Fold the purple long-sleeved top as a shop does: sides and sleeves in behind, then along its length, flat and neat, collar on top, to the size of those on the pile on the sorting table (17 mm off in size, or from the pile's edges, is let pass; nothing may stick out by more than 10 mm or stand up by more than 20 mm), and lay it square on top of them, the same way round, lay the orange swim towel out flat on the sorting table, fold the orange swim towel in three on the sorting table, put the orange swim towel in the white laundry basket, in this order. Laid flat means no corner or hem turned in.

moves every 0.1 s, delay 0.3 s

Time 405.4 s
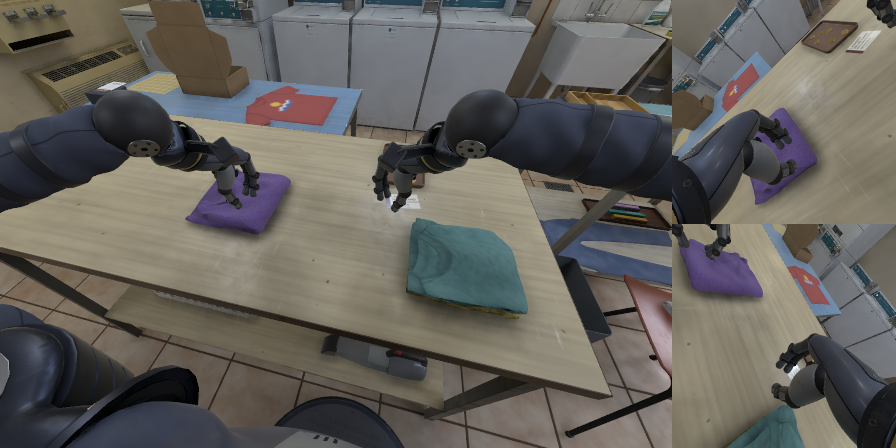C548 R527581343500600500457500590023t515528624i524565626m506566625r490540566l478539559e609533282 L454583346500600500467500406023t515473624i524434625m506434625r490460566l478461559e374550289 E517548

hold
hold
hold
hold
hold
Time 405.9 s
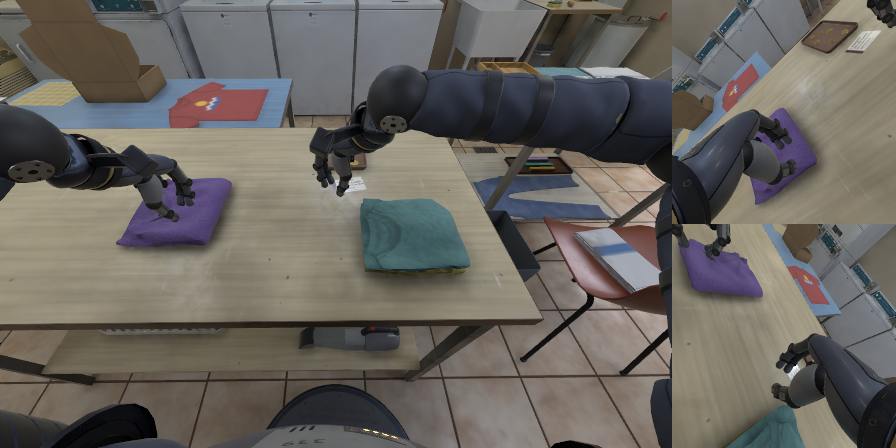C550 R500581347500600500437500578023t515528624i524565626m506566625r490540566l478539559e594532306 L429582332500600500490500400023t515473624i524434625m506434625r490460566l478461559e365550258 E503550

hold
R492500500500498501500t500498500i500503500m500502500 L496500508500504500500t500502500i500498500m500498500
R483500501500496502500t500491500i500510500m500509500 L491500517500508500500
R474501501500493503500 L486501526500512500500
R468501501501492503500 L483501532500515500500
R467502501501491504500 L482501533501516500500
R467502501501491504500 L482501531501516500500
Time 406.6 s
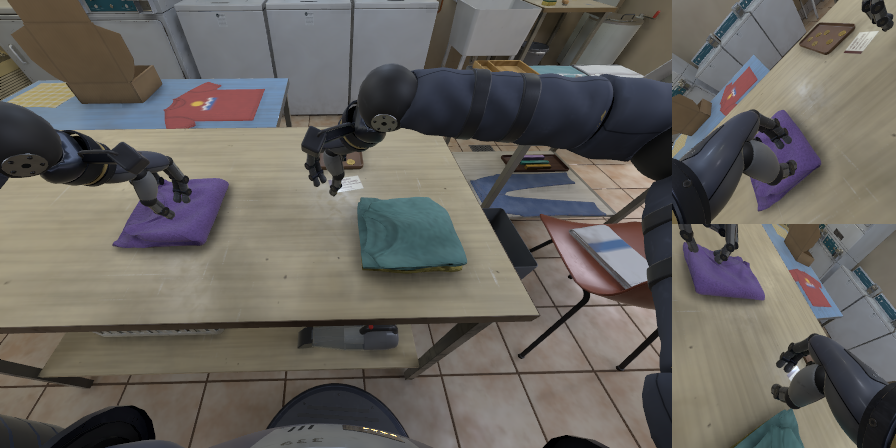C550 R496581347498600500434499575029t515525625i524569626m506569625r490540566l478539559e591533309 L426582335500600500485500401026t515474624i524433625m506433625r490460566l478461559e364550257 E503550

R469502500501491504500e480505507 L482501529501516500500
R470502499501491504500 L482502527500517500500
R471502499501491505500 L482503525500517500500
R472502499500491505500 L483504524501516500500
R473502498500491504500 L484504522501516500500
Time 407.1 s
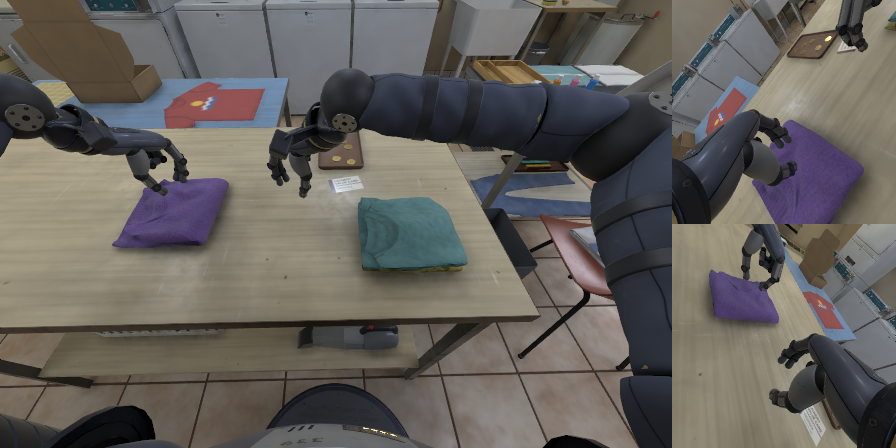C550 R479582347492600501423494564041t515519624i524575626m506575625r490540566l478539559e580536313 L417582352500600500458500409027t515475624i524432625m506433625r490460566l478461559e366551264 E503550

R474502498501491504500 L483504520500517501500
R475503498502490505500 L483504518501517501500
R477503498502488505500 L484505516501516500500
R480503496503486505500 L484505514500516500500e511501522
R481503495504485506500 L484506512500516500500e512500523
